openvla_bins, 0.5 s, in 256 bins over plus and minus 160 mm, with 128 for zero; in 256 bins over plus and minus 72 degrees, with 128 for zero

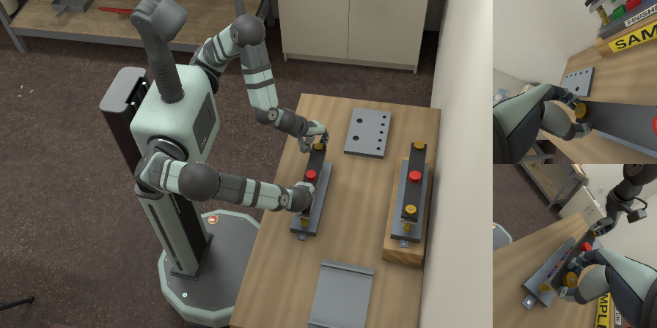R 160 118 1580, 13 60 79, 27 -78 56, 34, tips 12 15 104, 22 60 104, 5 64 105, -8 34 56. L 219 -57 1702, 13 61 78, -82 51 -26, 36, tips 13 -15 104, 20 -64 105, 5 -64 105, -8 -34 56. Base. Camera 1461, -13 -61 -78

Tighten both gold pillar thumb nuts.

130 129 128 128 128 128 114 128 128 128 126 130 128 128 128 128 128 128 128 129 129 128 128 128 128 114 128 128 128 128 128 128 128 128 128 128 128 128 129 128 128
